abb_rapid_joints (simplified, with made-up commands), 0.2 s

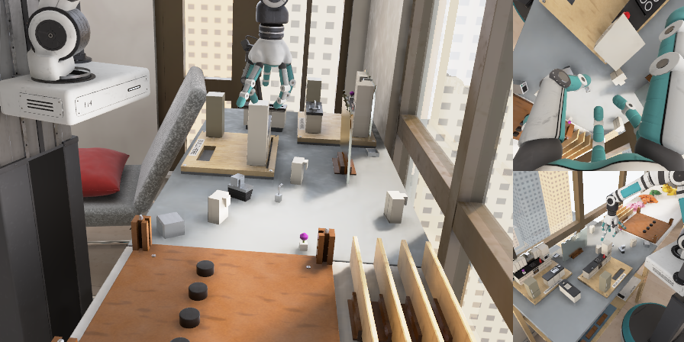R joints -24 19 109 1 52 18, 508 204 209, -1 1 -100, 100 10 -1, 51, tips 0 -33 147, 113 -37 129, 20 27 147, -20 28 147, -113 -36 129. Torso joints 762. Base. Camera 927 -974 518, -33 87 -37, 93 36 4
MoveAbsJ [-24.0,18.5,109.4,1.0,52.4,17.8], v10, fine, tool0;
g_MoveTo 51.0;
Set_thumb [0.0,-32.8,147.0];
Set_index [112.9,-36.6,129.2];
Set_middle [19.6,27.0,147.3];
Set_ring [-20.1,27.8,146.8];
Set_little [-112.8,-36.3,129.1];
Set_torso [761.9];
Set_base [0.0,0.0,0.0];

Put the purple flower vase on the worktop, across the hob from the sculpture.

MoveAbsJ [-18.4,21.6,107.8,0.7,51.0,19.3], v300, fine, tool0;
g_MoveTo 38.2;
Set_thumb [0.0,-27.5,146.9];
Set_index [112.0,-36.6,129.1];
Set_middle [16.5,22.6,147.1];
Set_ring [-15.1,20.5,146.7];
Set_little [-112.6,-36.1,129.2];
Set_base [0.3,0.0,0.0];
